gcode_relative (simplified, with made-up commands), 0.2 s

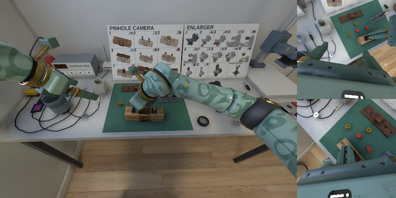R 504 75 96, 26 46 -85, 88 -48 1, 7. L 484 240 193, 46 -30 -83, -56 -83 -1, 110. Base. Head 2 49. Camera 204 3 474, 65 2 -76, 4 -100 0

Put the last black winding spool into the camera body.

T1 G91 G1 X-0.8 Y-0.3 Z-4.6 A0.0 B0.0 C0.0 S0.2
